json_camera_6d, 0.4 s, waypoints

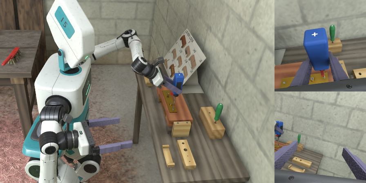R -54 147 1097, 93 -10 37, 36 52 -78, 128. L 208 -13 1550, 77 44 46, 14 59 -80, 42. Base. Camera 1944, 7 -81 -58
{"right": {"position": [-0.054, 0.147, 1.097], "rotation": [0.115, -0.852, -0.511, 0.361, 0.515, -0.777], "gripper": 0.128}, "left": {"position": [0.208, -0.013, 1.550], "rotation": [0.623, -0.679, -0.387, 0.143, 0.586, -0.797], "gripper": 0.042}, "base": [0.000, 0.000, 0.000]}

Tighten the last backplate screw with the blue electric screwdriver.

{"right": {"position": [-0.054, 0.147, 1.097], "rotation": [0.116, -0.851, -0.511, 0.361, 0.516, -0.777], "gripper": 0.128}, "left": {"position": [0.209, -0.007, 1.554], "rotation": [0.630, -0.676, -0.383, 0.141, 0.584, -0.799], "gripper": 0.001}, "base": [0.000, 0.000, 0.000]}
